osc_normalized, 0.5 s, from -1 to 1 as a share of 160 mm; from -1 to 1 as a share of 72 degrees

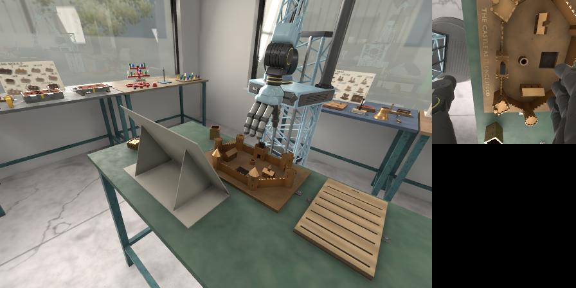R 370 251 168, 5 1 -100, 96 26 5, 152, tips 0 -89 176, 30 87 178, 0 89 178, -30 88 178. Base. Camera 948 794 483, -46 -75 -47, -86 51 3

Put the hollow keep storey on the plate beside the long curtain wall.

[0.010, -0.028, 0.086, 0.000, 0.000, 0.007, -0.91, 0.000, 0.035, -0.010, 0.000, -0.058, 0.000, 0.000, -0.051, 0.000, 0.000, -0.044, 0.000, 0.000, 0.000, 0.000]
